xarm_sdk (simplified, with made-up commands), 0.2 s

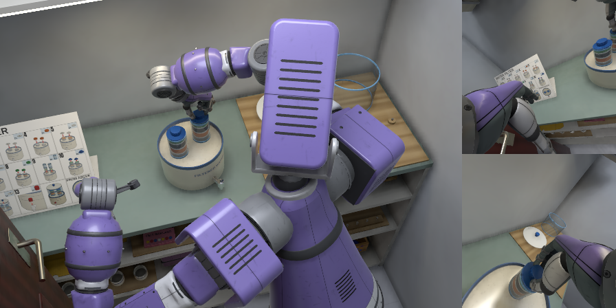R 548 -149 235, 0 0 -100, -13 -99 0, 25, tips 15 26 124, 24 65 126, 6 66 125, -10 43 55. L 427 266 280, 0 1 -100, -100 10 0, 96, tips 15 13 123, 21 -106 124, 4 -106 125, -13 -107 122. Base. Camera -299 445 1307, 48 -40 -78, -67 -74 -3
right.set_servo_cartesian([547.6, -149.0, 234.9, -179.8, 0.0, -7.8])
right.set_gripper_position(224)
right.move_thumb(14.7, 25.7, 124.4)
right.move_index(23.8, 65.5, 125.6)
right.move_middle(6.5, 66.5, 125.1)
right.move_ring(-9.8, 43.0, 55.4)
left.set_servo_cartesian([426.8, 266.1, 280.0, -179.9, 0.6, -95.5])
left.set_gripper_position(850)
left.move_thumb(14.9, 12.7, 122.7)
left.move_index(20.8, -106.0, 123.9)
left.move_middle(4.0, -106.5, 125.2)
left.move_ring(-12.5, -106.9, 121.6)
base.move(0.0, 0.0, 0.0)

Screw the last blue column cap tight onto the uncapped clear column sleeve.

right.set_servo_cartesian([547.6, -148.9, 235.5, -179.8, 0.2, -10.2])
right.set_gripper_position(217)
right.move_thumb(14.7, 24.7, 124.3)
right.move_index(23.8, 66.5, 125.6)
right.move_middle(6.5, 67.5, 125.1)
left.set_servo_cartesian([426.4, 265.8, 280.2, -179.9, 0.6, -95.6])
left.move_thumb(14.9, 12.6, 122.7)
left.move_index(20.8, -105.9, 123.9)
left.move_middle(4.0, -106.2, 125.3)
base.move(-0.1, 0.1, 0.0)
